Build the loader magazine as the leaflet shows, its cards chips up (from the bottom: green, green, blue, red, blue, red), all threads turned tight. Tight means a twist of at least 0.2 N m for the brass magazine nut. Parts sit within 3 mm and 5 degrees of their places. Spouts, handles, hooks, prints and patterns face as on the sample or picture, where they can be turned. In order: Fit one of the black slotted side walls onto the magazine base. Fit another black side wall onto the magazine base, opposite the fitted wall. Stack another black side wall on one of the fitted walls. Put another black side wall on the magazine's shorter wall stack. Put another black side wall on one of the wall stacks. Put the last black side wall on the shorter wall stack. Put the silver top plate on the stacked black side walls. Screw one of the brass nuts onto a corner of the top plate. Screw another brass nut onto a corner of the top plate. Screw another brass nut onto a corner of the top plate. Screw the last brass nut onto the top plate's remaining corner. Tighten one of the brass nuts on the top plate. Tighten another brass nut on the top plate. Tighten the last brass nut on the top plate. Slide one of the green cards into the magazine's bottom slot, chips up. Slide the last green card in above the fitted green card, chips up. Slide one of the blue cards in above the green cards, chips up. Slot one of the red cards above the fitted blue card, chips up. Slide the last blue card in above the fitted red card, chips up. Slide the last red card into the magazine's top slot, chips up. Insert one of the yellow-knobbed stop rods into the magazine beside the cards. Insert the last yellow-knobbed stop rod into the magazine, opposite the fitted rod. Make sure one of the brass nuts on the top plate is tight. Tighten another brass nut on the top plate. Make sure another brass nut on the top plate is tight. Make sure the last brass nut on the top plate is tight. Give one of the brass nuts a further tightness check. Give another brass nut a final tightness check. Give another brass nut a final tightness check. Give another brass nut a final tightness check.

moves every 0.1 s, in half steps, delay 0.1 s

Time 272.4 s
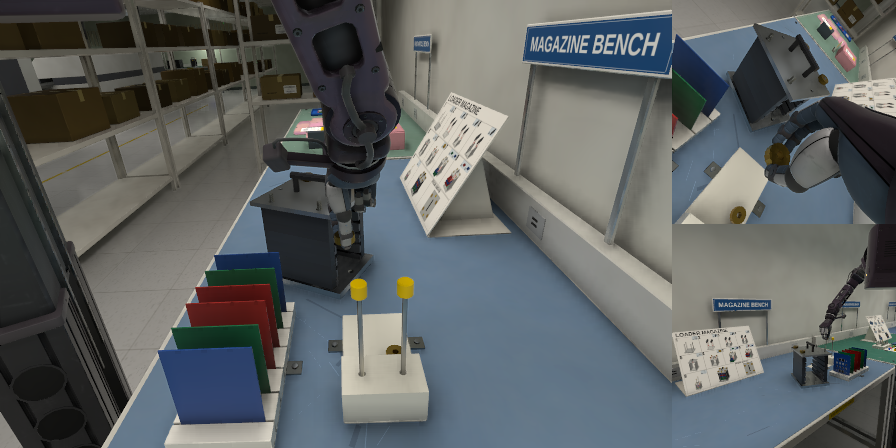C525 R500555359501600499499501600019t512524604i520555605m505555605r492536547l482535543e482459300

R500478503500530500500
R500476503500530500500
R496476505500530500500
R496476505500532500500
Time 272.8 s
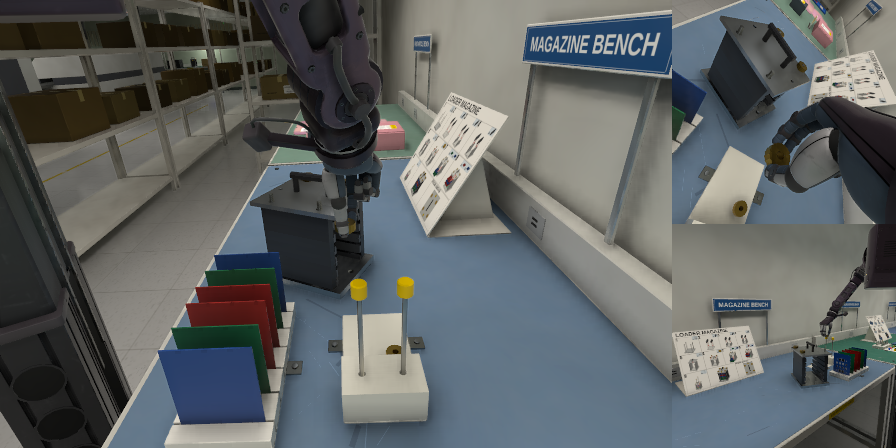C525 R500551359501600500519500598019t512524604i520555605m505555605r492536547l482535543e478457297

R496478505500532500500
R498476506500532500500
R498476506500534500500
R499476504500534500500
